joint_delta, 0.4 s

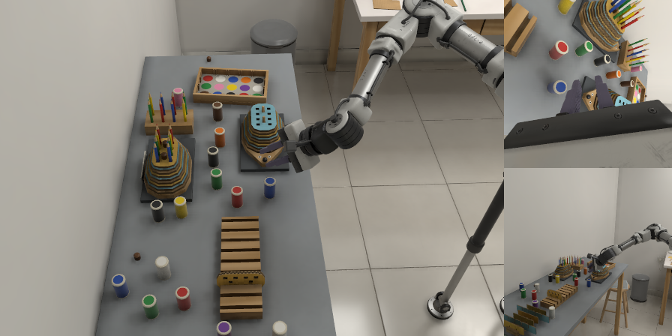R joints 61 100 -108 120 36 -70 -148, 812 -97 127, 71 -30 -64, 40 -57 72, 25. Torso joints 663. Base. Camera 889 808 1032, -3 -69 -72, -100 4 0

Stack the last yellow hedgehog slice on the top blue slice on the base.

R362467571382692400543497 B500500500
